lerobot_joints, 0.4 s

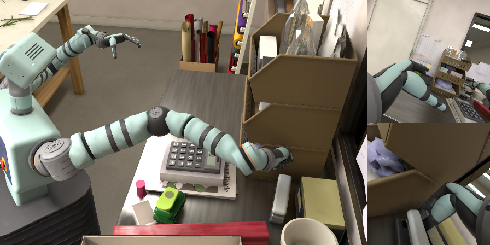R joints 110 36 114 63 107 82 75, 625 -601 109, 40 -5 -92, 91 -10 40, 0, tips 18 37 67, 15 36 103, 5 36 63. L joints 57 60 -13 118 101 -45 80, 480 84 255, -8 -97 -25, -94 16 -31, 81, tips 13 10 103, 18 -89 104, 3 -89 105. Torso joints 228. Camera -102 -1097 951, 45 63 -63, 81 -58 0
{"right_j1.pos": 109.7, "right_j2.pos": 36.4, "right_j3.pos": 114.5, "right_j4.pos": 62.6, "right_j5.pos": 107.3, "right_j6.pos": 81.6, "right_j7.pos": 75.3, "right_grip.pos": 0, "right_thumb_x.pos": 18.1, "right_thumb_y.pos": 37.1, "right_thumb_z.pos": 67.3, "right_index_x.pos": 15.2, "right_index_y.pos": 36.2, "right_index_z.pos": 102.9, "right_middle_x.pos": 5.2, "right_middle_y.pos": 36.3, "right_middle_z.pos": 62.7, "left_j1.pos": 56.9, "left_j2.pos": 59.6, "left_j3.pos": -12.7, "left_j4.pos": 118.3, "left_j5.pos": 101.2, "left_j6.pos": -44.7, "left_j7.pos": 79.6, "left_grip.pos": 100, "left_thumb_x.pos": 12.7, "left_thumb_y.pos": 10.3, "left_thumb_z.pos": 103.3, "left_index_x.pos": 17.8, "left_index_y.pos": -89.0, "left_index_z.pos": 104.3, "left_middle_x.pos": 3.4, "left_middle_y.pos": -89.5, "left_middle_z.pos": 105.3, "t1.pos": 228.1}

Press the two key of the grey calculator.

{"right_j1.pos": 124.1, "right_j2.pos": 30.2, "right_j3.pos": 112.8, "right_j4.pos": 85.9, "right_j5.pos": 90.9, "right_j6.pos": 101.2, "right_j7.pos": 53.8, "right_grip.pos": 0, "right_thumb_x.pos": 18.0, "right_thumb_y.pos": 37.6, "right_thumb_z.pos": 67.6, "right_index_x.pos": 14.3, "right_index_y.pos": 39.6, "right_index_z.pos": 104.4, "right_middle_x.pos": 5.3, "right_middle_y.pos": 36.6, "right_middle_z.pos": 62.9, "left_j1.pos": 56.6, "left_j2.pos": 59.3, "left_j3.pos": -12.8, "left_j4.pos": 118.2, "left_j5.pos": 101.2, "left_j6.pos": -44.6, "left_j7.pos": 79.2, "left_grip.pos": 100, "left_thumb_x.pos": 12.7, "left_thumb_y.pos": 10.2, "left_thumb_z.pos": 103.3, "left_index_x.pos": 17.8, "left_index_y.pos": -89.0, "left_index_z.pos": 104.3, "left_middle_x.pos": 3.4, "left_middle_y.pos": -89.4, "left_middle_z.pos": 105.3, "t1.pos": 229.2}
